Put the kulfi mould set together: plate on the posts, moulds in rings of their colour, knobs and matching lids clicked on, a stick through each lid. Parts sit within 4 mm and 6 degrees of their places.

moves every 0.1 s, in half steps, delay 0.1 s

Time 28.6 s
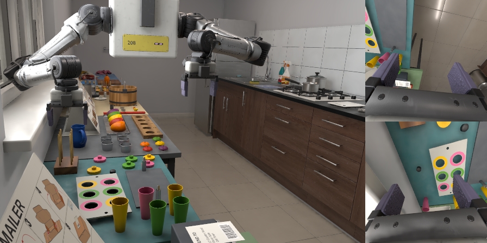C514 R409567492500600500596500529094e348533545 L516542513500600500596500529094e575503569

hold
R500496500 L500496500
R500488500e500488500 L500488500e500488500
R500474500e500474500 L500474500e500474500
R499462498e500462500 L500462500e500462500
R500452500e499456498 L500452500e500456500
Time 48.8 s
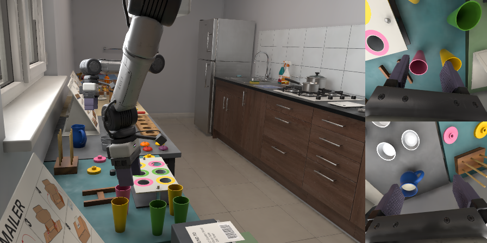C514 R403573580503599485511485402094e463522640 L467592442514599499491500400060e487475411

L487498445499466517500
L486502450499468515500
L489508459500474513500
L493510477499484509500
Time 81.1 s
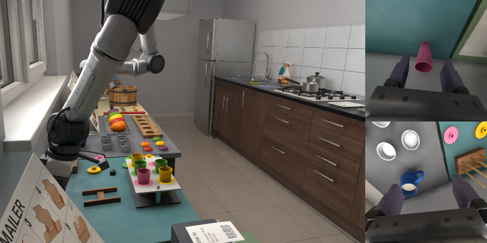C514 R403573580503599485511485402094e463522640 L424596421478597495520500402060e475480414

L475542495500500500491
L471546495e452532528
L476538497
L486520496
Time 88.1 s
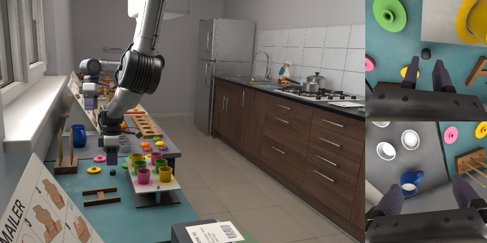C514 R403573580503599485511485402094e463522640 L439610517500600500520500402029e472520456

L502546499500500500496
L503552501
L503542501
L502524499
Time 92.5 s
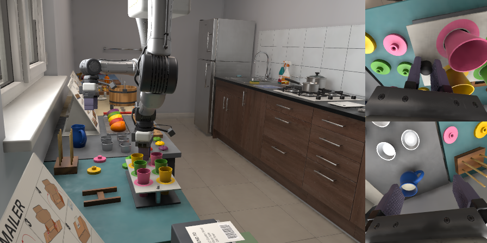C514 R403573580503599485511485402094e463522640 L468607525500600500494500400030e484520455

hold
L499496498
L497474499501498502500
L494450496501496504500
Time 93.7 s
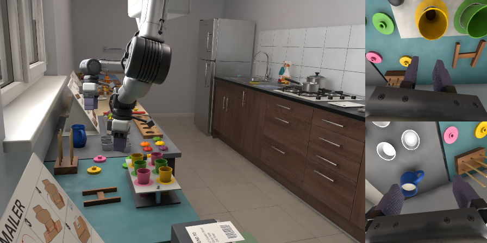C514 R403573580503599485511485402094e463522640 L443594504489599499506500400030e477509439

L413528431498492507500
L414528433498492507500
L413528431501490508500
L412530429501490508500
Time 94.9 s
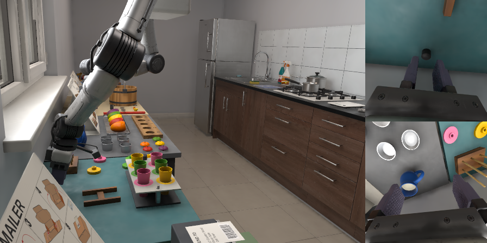C514 R403573580503599485511485402094e463522640 L405609474478598496520500402030e462507440

L497524499
L495546497498500501496
L492552501
L492542501
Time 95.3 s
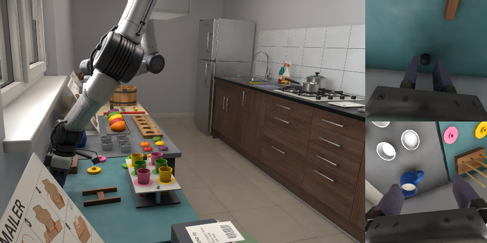C514 R403573580503599485511485402094e463522640 L404616474478597495520500402030e460511445

L493524498
hold
hold
L502500499500500500485
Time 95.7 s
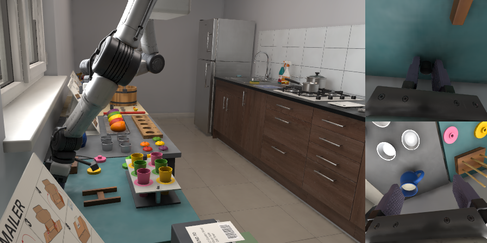C514 R403573580503599485511485402094e463522640 L403619474478597495520500402026e458512448

L500500500
hold
hold
L502496499
L513478500
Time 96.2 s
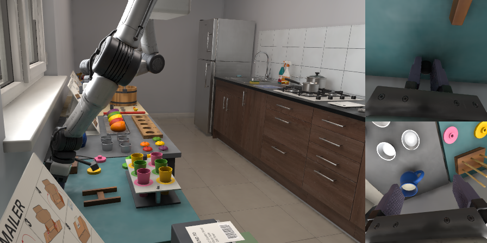C514 R403573580503599485511485402094e463522640 L403619474478597495520500402020e459512447

L531460498500502500500
L563450493500506500500e548468439
L589448488500510500500
L605452487502510499500
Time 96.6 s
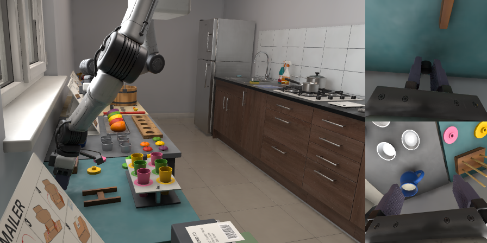C514 R403573580503599485511485402094e463522640 L412611473478597496517500401020e468506437

L610458488502508499500
L611462487500508500500
L611464486500510500500
L613466485500510500500e568454462
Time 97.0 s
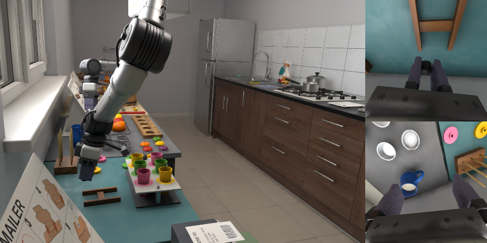C514 R403573580503599485511485402094e463522640 L434602471478597497511500401020e484499427

L611464486500510500500e562452465
L611464487500510500500e563450467
L611466487500508500500e562450472
L611468486500508500500
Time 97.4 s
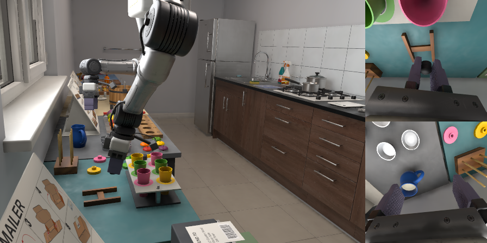C514 R403573580503599485511485402094e463522640 L457595468477597499504500400020e497488420

L611474486500510500500
L609498486500510500500
L599524487500508500500
L567546493502506499500
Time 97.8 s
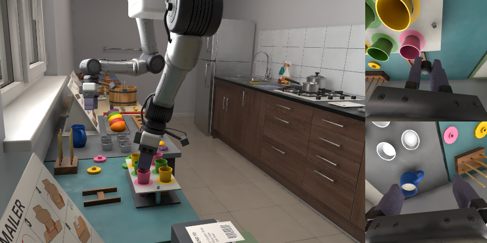C514 R403573580503599485511485402094e463522640 L480592465477597500497500400020e508482419

L535552497501506497500
L510536499
hold
L501500497498500501500
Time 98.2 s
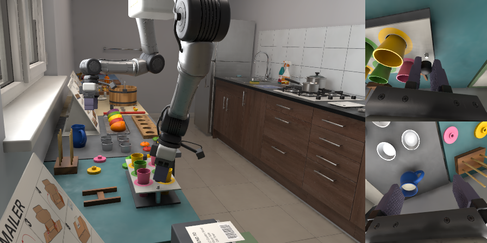C514 R403573580503599485511485402094e463522640 L487600465478598502494500400020e509486422

hold
hold
L498508501
L497516499
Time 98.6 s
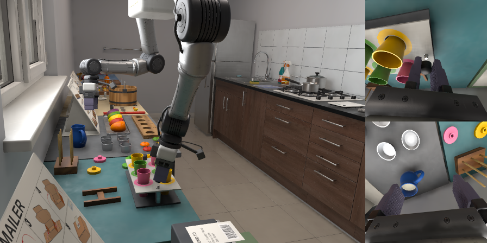C514 R403573580503599485511485402094e463522640 L487600465478597501494500400020e509486422

L498520501
L500520500
L502518499
L502518499e492512507
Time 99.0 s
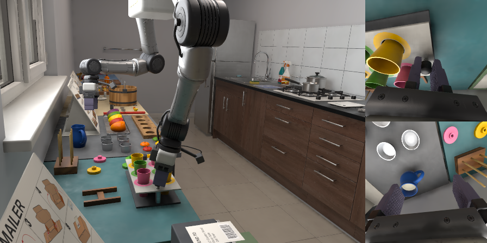C514 R403573580503599485511485402094e463522640 L486604465478597501494500400020e509489424

L500518500
L498516501
L500514500
hold
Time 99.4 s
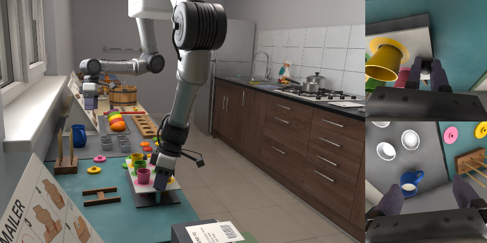C514 R403573580503599485511485402094e463522640 L487606465477597501494500400020e508490425

hold
L500506500
L500500500499500498510
hold
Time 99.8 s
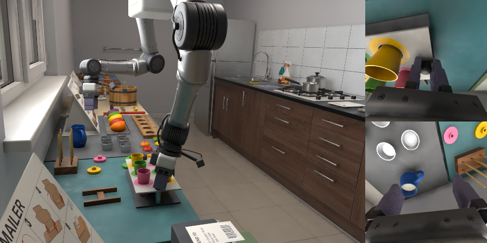C514 R403573580503599485511485402094e463522640 L487606465477597501494500400020e508490424

L500498500
hold
hold
hold
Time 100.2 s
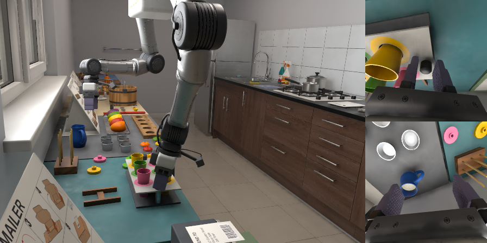C514 R403573580503599485511485402094e463522640 L486606465478597501494500400030e508490424

L500496500
L500476500500498500500
L499452504501496497500
L493428519500494494500
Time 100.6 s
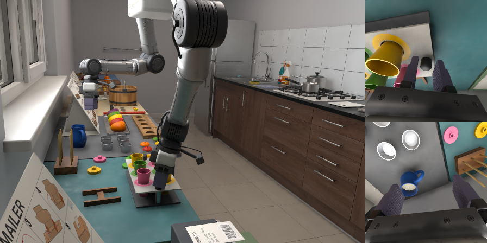C514 R403573580503599485511485402094e463522640 L487601465478598501495500400030e509487422

L482418537500492494500
L468434563500492494500
L457460583500492494500e477530514
L451486597500492494500e471560533
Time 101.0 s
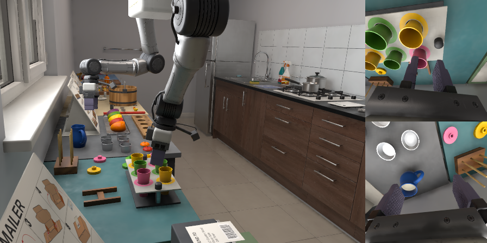C514 R403573580503599485511485402094e463522640 L481588476483599500501500400030e506485420

L450502600500492494500e468574546
L452510599500492494500e470580556
L452512599502492493500e465578562
L454514599502492493500e465574568
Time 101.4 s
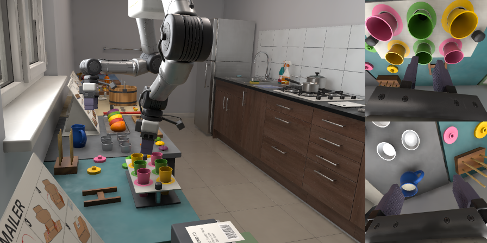C514 R403573580503599485511485402094e463522640 L471589497488599499507500400030e500500431

L451514597499492492500e462570573
L452512599499492492500e460566578
L452514599500492494500e459562582
L453520595502492493500e460556584
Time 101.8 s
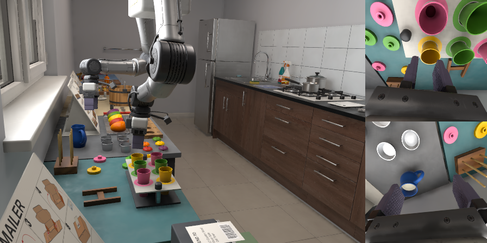C514 R403573580503599485511485402094e463522640 L461592517493600499512500401030e492514447

L456530592502492493500e461550588
L460548584502492493500e463544587
L468564571500492494500e467536586
L479568545501494496500e475524567
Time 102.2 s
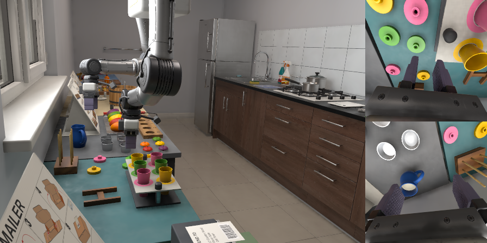C514 R403573580503599485511485402094e463522640 L452601534498600499518500402030e484524465

L490558522501496496500
L497534505501498497500
hold
hold
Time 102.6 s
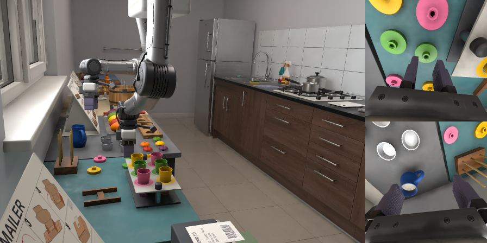C514 R403573580503599485511485402094e463522640 L451609537500600500520500402030e482526471

hold
L502522499
L503544501500500500492
L503550501
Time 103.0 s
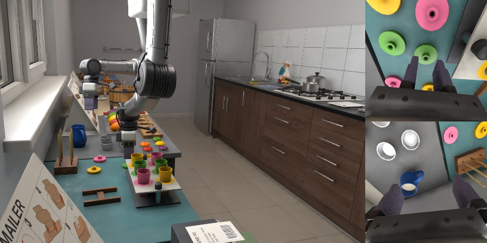C514 R403573580503599485511485402094e463522640 L451613537500600500520500402030e481526473

L500538500
L499520498
hold
hold
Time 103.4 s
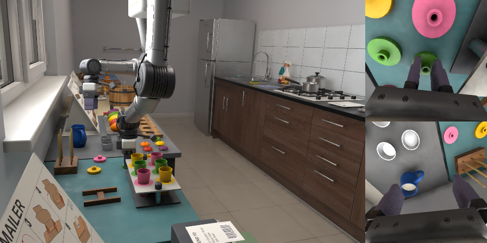C514 R403573580503599485511485402094e463522640 L451618537500600500520500402022e481527476

L500500500500500500486
hold
hold
hold
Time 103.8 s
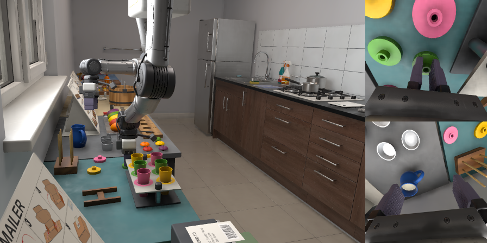C514 R403573580503599485511485402094e463522640 L451618537500600500520500402016e481527476

L500488500
L500466500
L503440495e507490462
L507418483e510484444
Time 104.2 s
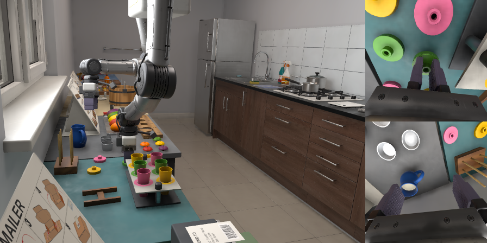C514 R403573580503599485511485402094e463522640 L451612537500600500520500402016e482526472

L512412465e518478431
L520420443e526472423
L527434426e530464415
L531450414e533456414
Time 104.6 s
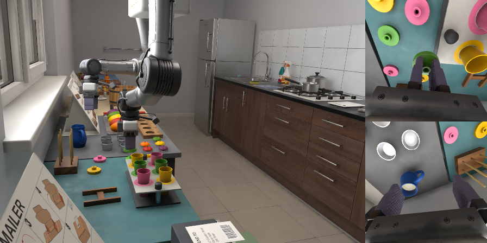C514 R403573580503599485511485402094e463522640 L455595527500600500520500402016e487520457

L535464407e535450413
L537472404e534444416
L536476402e533440418
L536480402e532434423
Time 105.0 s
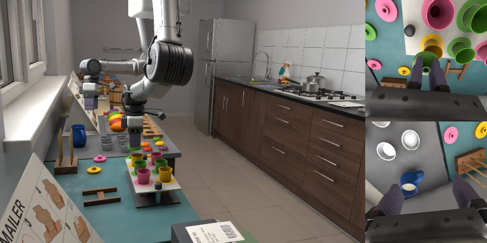C514 R403573580503599485511485402094e463522640 L462589507500600500520500402016e494509439

L533488412e527440435
L526498429
L515506455
L507504481
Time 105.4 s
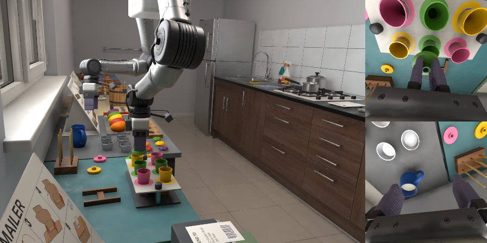C514 R403573580503599485511485402094e463522640 L468588493500600500520500402016e498499429

hold
hold
L501520502
L501538502
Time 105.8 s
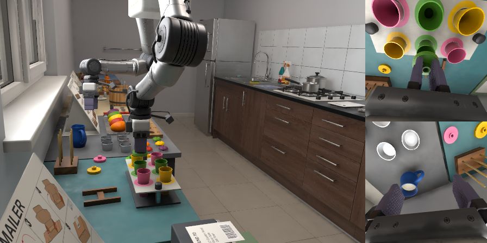C514 R403573580503599485511485402094e463522640 L468589492500600500520500402016e498500430

L501542502
L501530502500500500510
L500516500500500500508
L500506500
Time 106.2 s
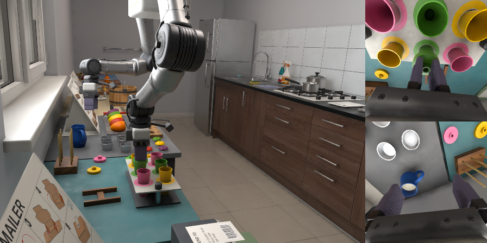C514 R403573580503599485511485402094e463522640 L468595492500600500520500402016e498502432

hold
hold
hold
hold
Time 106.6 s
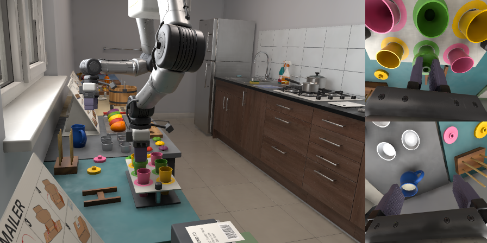C514 R403573580503599485511485402094e463522640 L468596492500600500520500402024e498502432

hold
hold
L500506500
L500512500
L500514500
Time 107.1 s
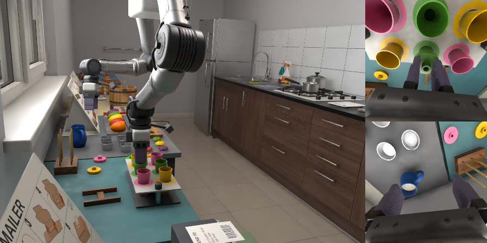C514 R403573580503599485511485402094e463522640 L468597492500600500520500402024e498503433

L500512500
L502514499
L502518499
hold
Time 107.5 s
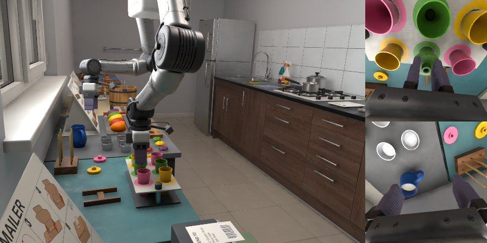C514 R403573580503599485511485402094e463522640 L468597493500600500520500402024e498503433

hold
hold
L500492500
L497466503e498486486
L483436518e491486486
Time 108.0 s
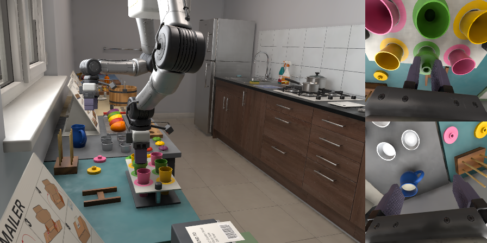C514 R403573580503599485511485402094e463522640 L468595493500600500520500402024e498502432

L467426536500500500506e484498497
L450452560e470528524
L436486577e455552550
L429516586e449562569
